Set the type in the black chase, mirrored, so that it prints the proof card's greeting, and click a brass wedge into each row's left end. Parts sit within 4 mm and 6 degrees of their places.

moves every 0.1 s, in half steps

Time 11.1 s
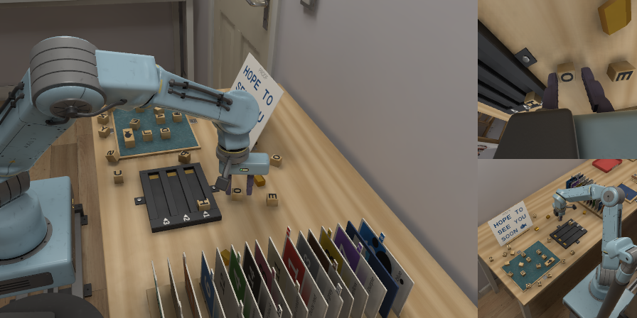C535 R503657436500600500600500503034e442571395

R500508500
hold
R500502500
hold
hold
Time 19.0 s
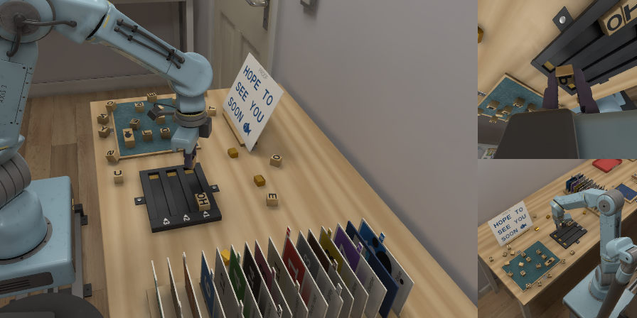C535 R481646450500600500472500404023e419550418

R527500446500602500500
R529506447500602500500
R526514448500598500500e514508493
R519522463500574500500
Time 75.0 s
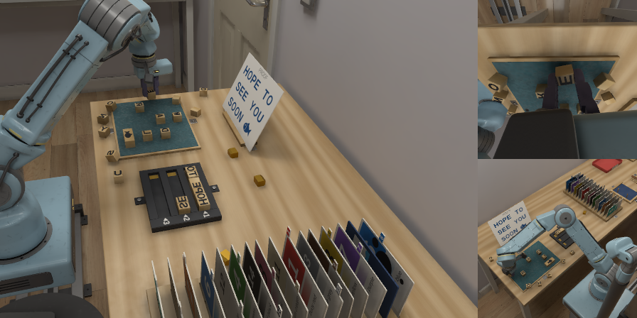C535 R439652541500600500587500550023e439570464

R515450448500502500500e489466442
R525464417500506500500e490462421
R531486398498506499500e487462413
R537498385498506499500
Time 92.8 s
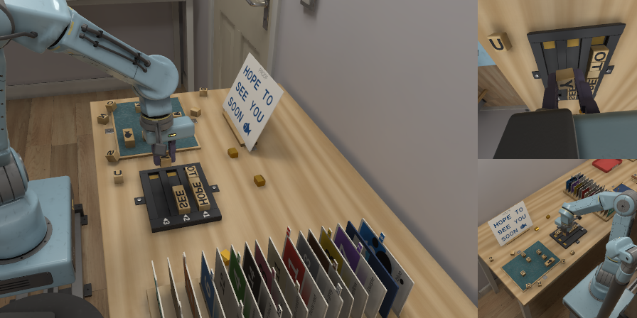C535 R464646444499600501592500540023e410550402

R534524469498518499500
R518524484
R507516494501502498500
hold
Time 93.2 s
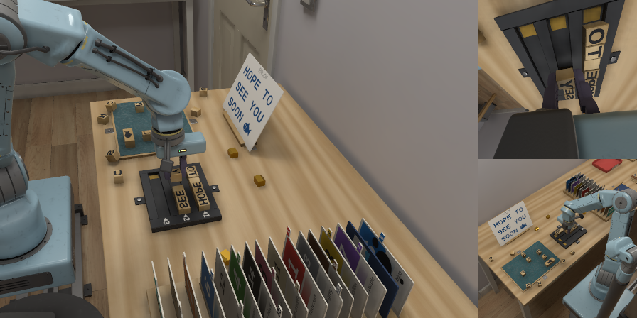C535 R469650439500600500595500532023e415552400

hold
hold
hold
R500510504496500498500
R498520508495500498500
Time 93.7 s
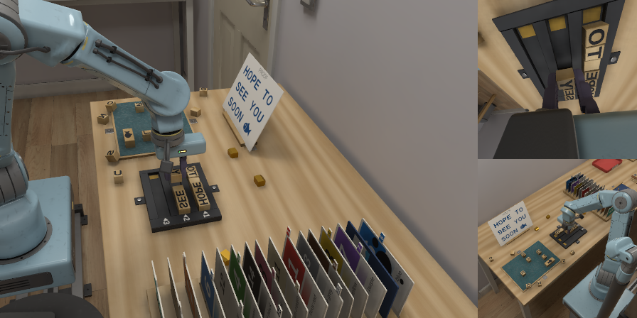C535 R469651439500600500595500532023e416552400

R499524506
R502524501498500499500
R501520498
R502514496
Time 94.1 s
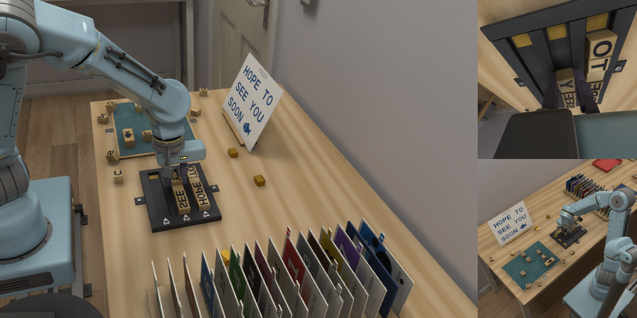C535 R469656440501600497595500532023e419554401

hold
hold
hold
R500500500500500500510
R500500500500500500507
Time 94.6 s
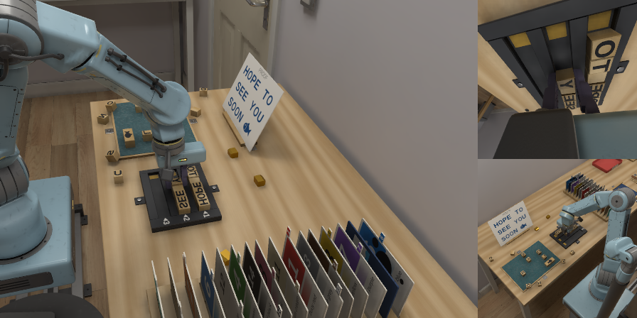C535 R469657440501600497595500532023e420554401

hold
hold
R500494500
R498482499
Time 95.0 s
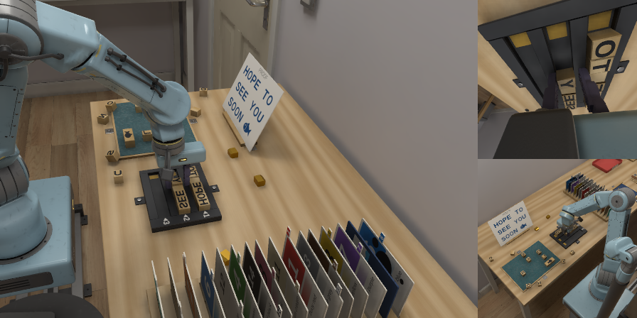C535 R469657440501600497595500532030e419554401

R490466508500498500500
R480452524498492499500
R468458547499484497504e462480525
R452476572499474497500
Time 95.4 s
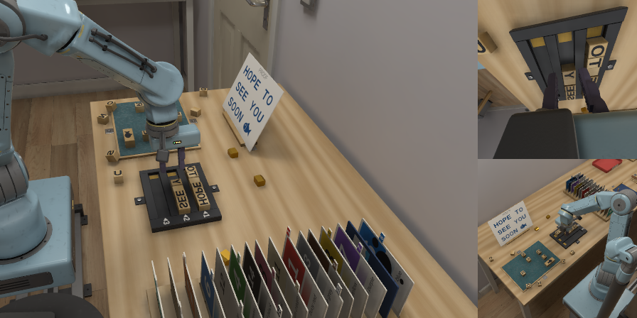C535 R465648445502600497593499538032e412550405

R440492589499468497500
R433498599497466497500
R430500600497464497500
R431500603500464496500
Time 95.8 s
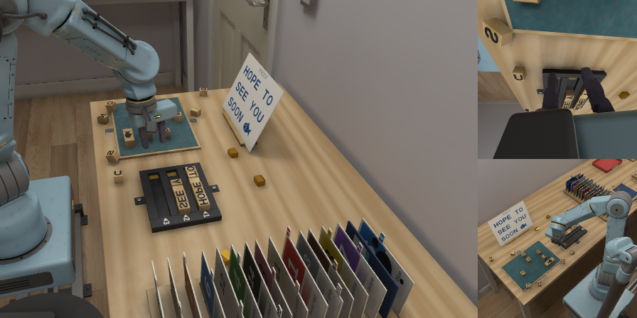C535 R453647464506600496582498558034e409547416

R431502603500464496500
R435500598500466496500e528508539
R438500593502468496500e535512540
R441500585502470496500e529510546
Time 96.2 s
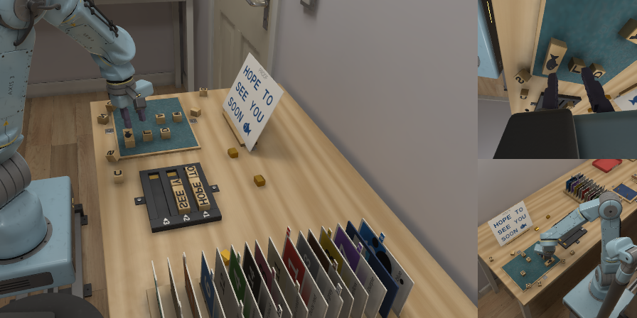C535 R437647488511599498561495579034e414548425

R442500588502470496500
R441500590502468496500
R439498591502468496500
R443500586502470496500
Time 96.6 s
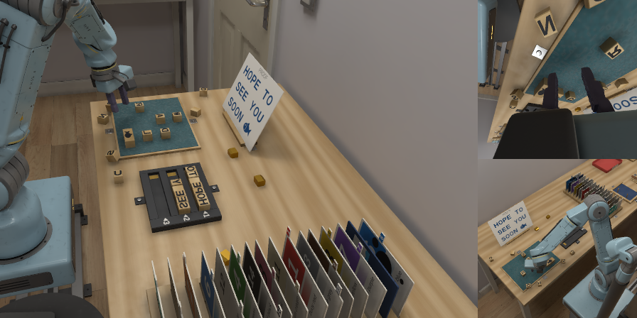C535 R423647508514599501540493591034e419551439

R449504578502472496500
R458510562502478496500
R473514540501486498500
R488514521
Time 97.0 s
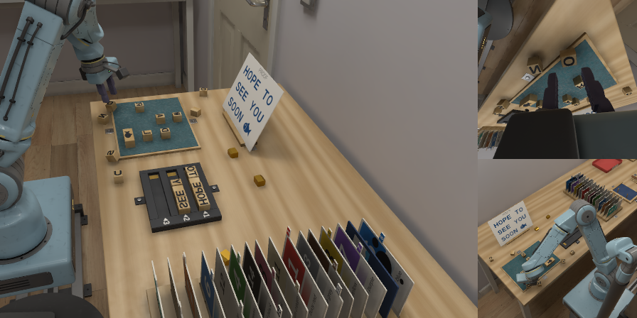C535 R414649522516599504524492597034e422555452

R496506509502498501500
hold
R501500498
hold
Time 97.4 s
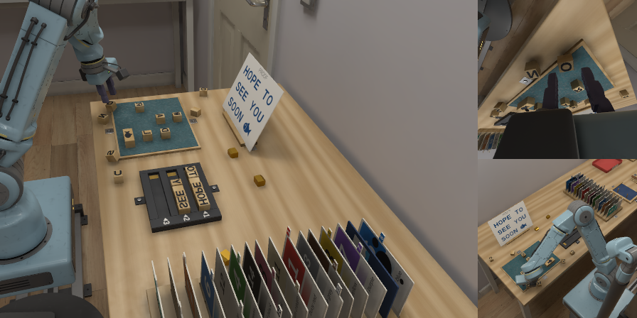C535 R414650523515599505523492597034e423556453

hold
R502512501
R504526502500498500500e518512513
R503528503
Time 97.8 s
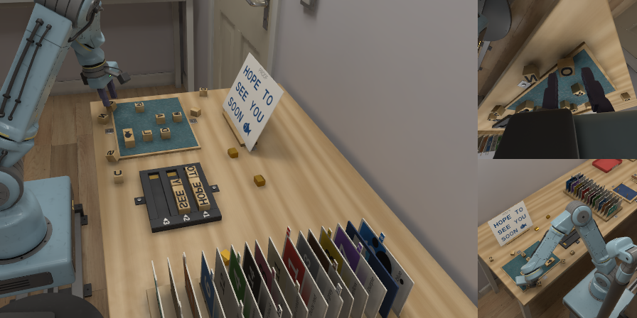C535 R414653523515599505522492597034e425557455

R501524503
R500516500
R500508500
R500502500
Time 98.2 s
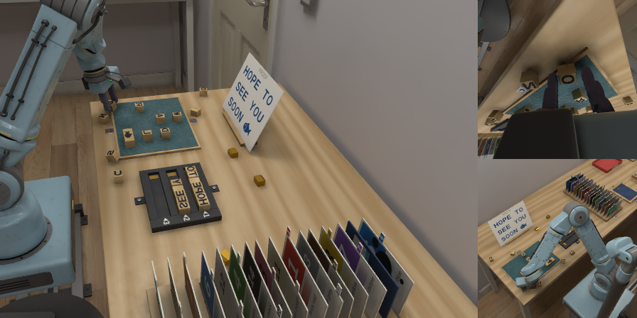C535 R414656524515599505522492597034e426558457

hold
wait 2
R500500500500500500485
hold
hold
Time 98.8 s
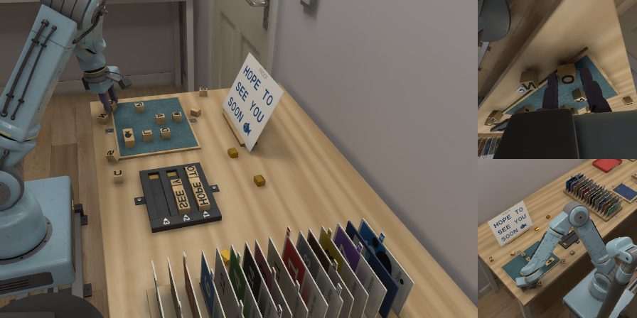C535 R414656523515599505522492597028e426559457

hold
hold
hold
R500496500500500500494
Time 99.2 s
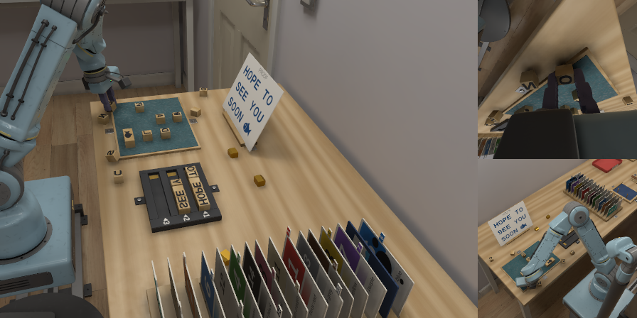C535 R414656523515599505522492597023e426559457

R498482499
R501466494
R511452476500506500500
R526450457499514502500
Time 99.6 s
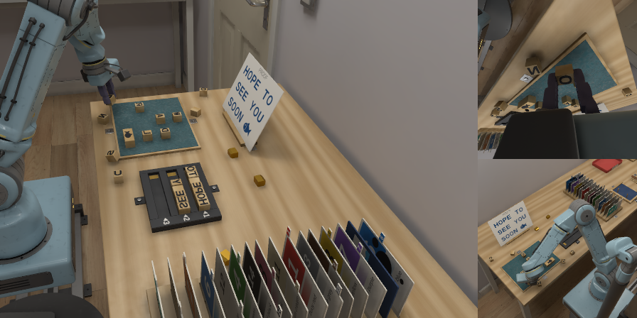C535 R415650521515599505524492597023e423555451

R542464433498524504500e478474424
R555484418498532505500e474476422
R565494406499536506500e443468432
R566500403499536506500e412464453
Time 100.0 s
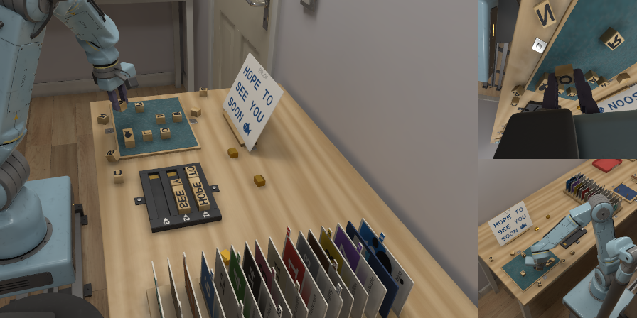C535 R427644504512599501545493589023e414549435

R570500400499538506500e416472468
R573500399499540506500
R571500398499538506500
R570500400500538504500
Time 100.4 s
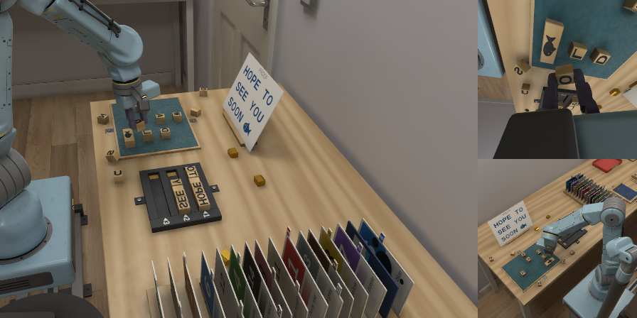C535 R442644481507600498569496572023e401544428

R569500402500536504500
R569500402502536505500
R570500400502538505500
R566502405502536505500
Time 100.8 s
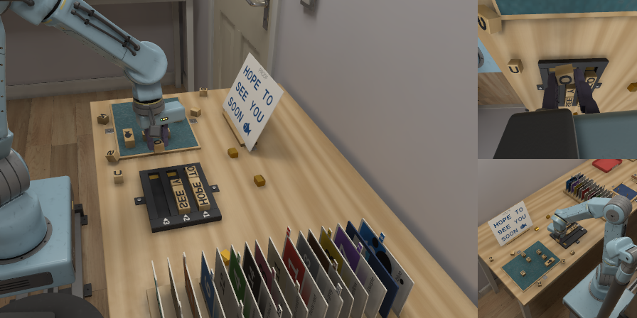C535 R459644457502600499589499546023e402545422

R555510422503528503500
R543518439501522503500
R528524462499514502500
R515528482500508500500
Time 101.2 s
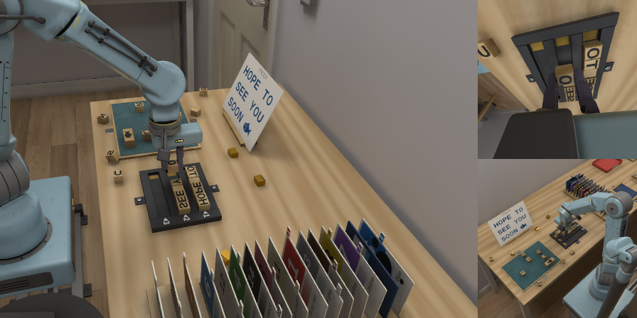C535 R467649445500600500595501533023e409547415

R504518495
hold
R500500500
hold
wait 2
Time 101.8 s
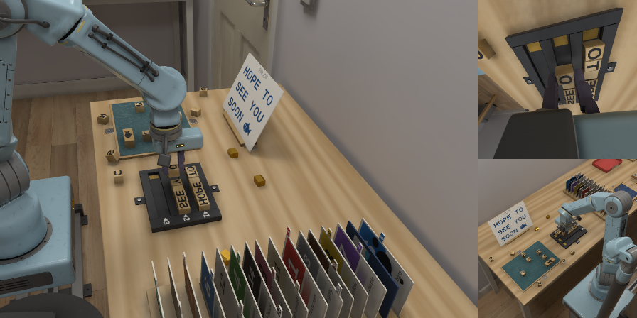C535 R468650444500600500595500532023e411548414

R501510498
R504520495502500501500
R503524497e523512484
R501522498
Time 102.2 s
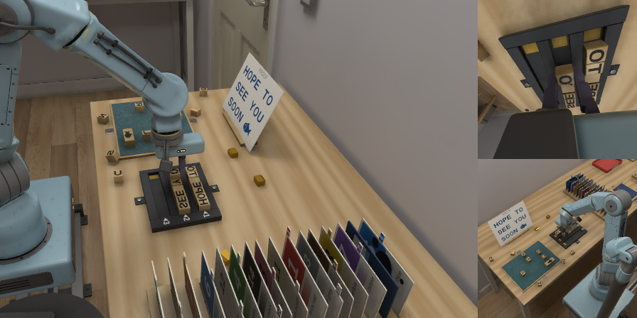C535 R468653444500600500595500532023e414549412

R501518498
R502512496
R501506498
hold
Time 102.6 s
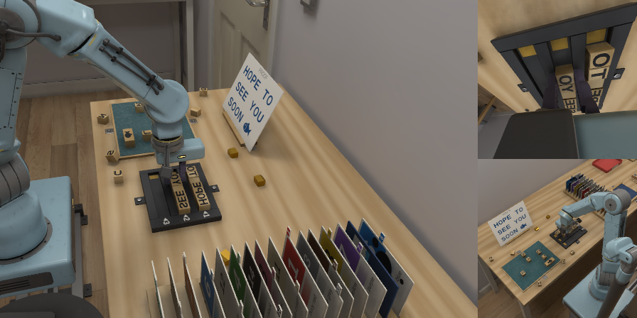C535 R468657443500600501595500532023e416550411

hold
R500500500500500500510
R500500500500500500507
hold
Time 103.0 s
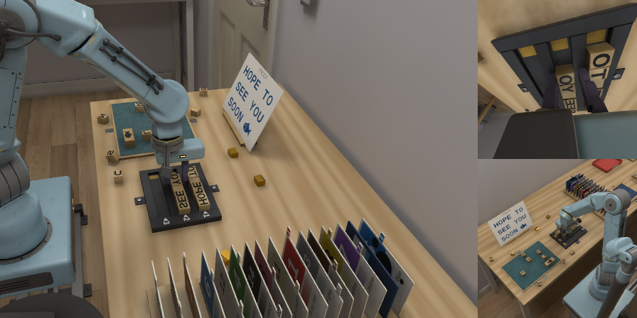C535 R468657443500600500595500532030e416550411

hold
R500494500
R498484499
R488474501498512499504
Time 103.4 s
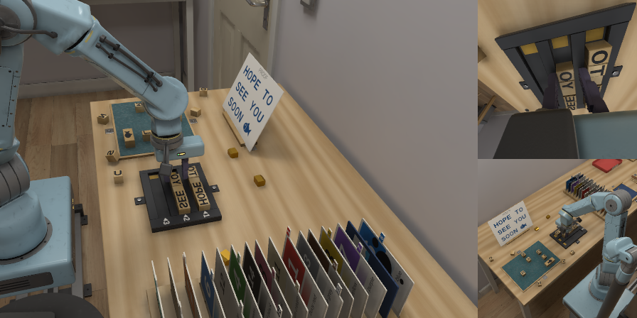C535 R468654443500600500595500531030e415550412

R473464505494536499500
R460466510492558498500
R448480513487576499500
R443492514486586502500
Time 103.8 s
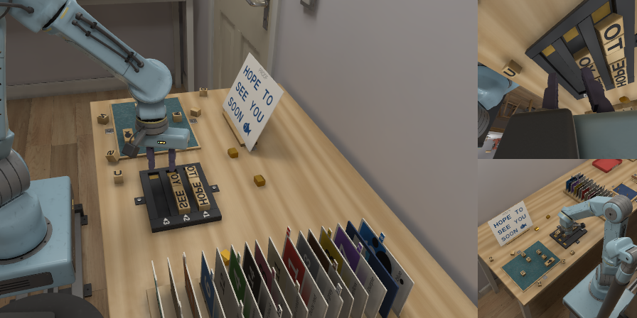C535 R458648446499600493599500484034e403545421

R441498515487588505500
R439500514487590505500
R438502516488590508500
R442504515491590511500
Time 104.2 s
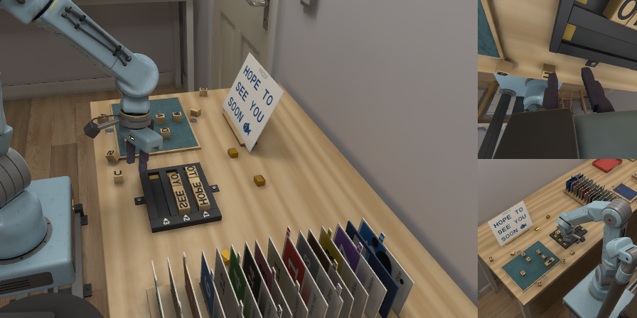C535 R445649449486598488566500425034e397544427

R443510514492588512500
R455514512495570511500
R470518508497544507500
R488516503498522504500
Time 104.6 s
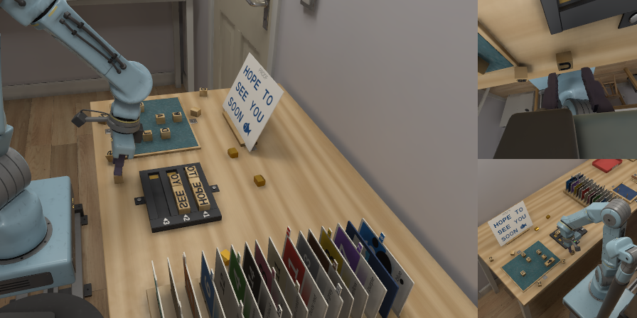C535 R436652451475597493527500404034e398544427

R496508500
hold
hold
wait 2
R502510501502498501500
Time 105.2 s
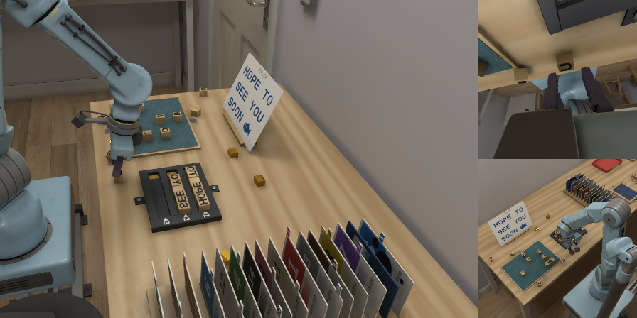C535 R436652451475597493525500403034e398544427

R504522502502496501500
R504522500
R500516500e525504489
R500510500e518504490
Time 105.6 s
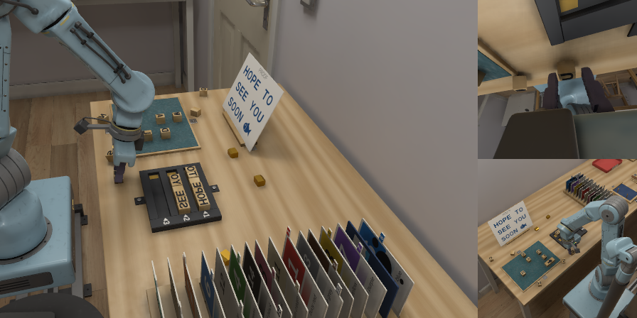C535 R437656451475597494527501404034e404545425

R501506498e509502495
R500504500e502502501
hold
hold
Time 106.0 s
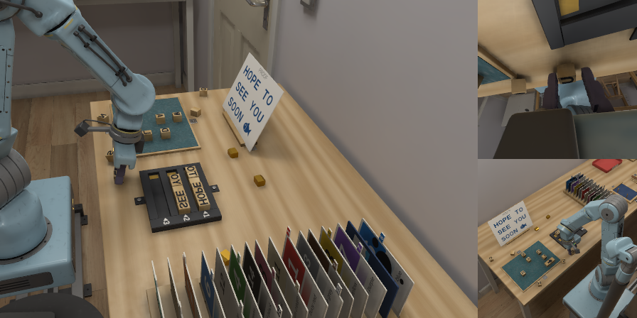C535 R437658451475597494527501404034e405545425

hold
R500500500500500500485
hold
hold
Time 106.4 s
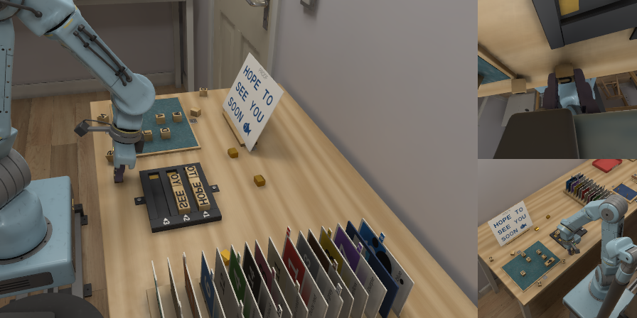C535 R437657451475597494527501404024e405545425

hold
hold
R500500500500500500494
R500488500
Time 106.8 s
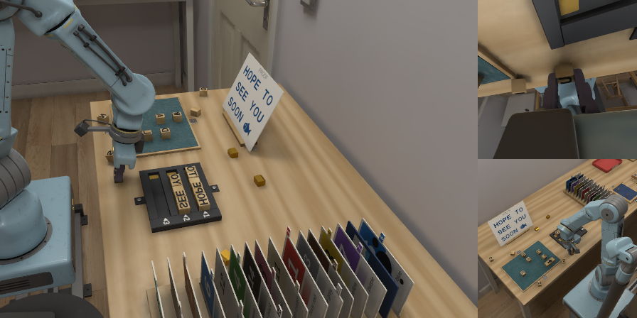C535 R437657451475597494527501404023e405545425

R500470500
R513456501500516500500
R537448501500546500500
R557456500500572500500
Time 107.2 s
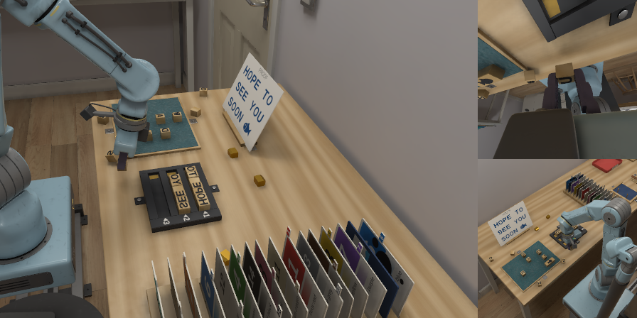C535 R442647451474597499504500400024e399544426

R572474500500590500500
R581492500502600501500
R581500500502600501500
R581502502500602500500
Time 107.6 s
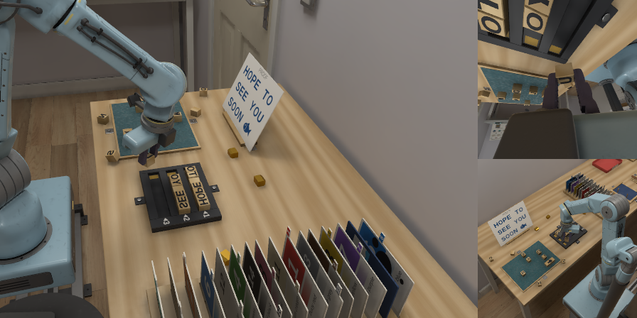C535 R460645451480596517435500424023e406546422

R579508501501600498500
R564516499501580498500
R540522499500552500500
R520518500500524500500
